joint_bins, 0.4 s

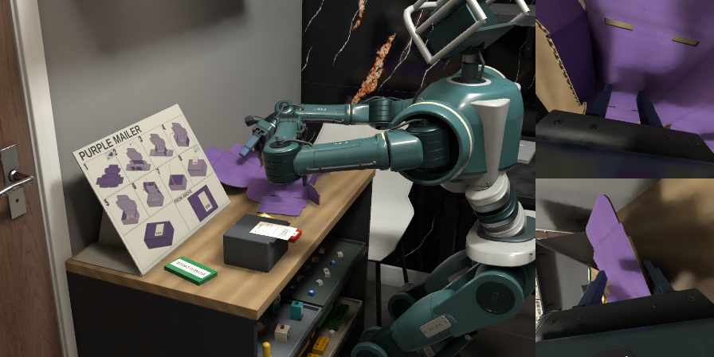R joints 69 14 -62 45 -68 58 0, 653 9 833, 19 84 -51, 29 -54 -79, 66. L joints 80 28 -88 96 -96 64 -7, 484 3 798, 12 -40 -91, 96 28 0, 43. Torso joints 269. Base. Camera -313 1514 1489, 47 -80 -37, -86 -51 -1

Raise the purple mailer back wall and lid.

134 126 130 125 128 150 80 129 128 128 128 128 128 128 128 101 128 128 128 128
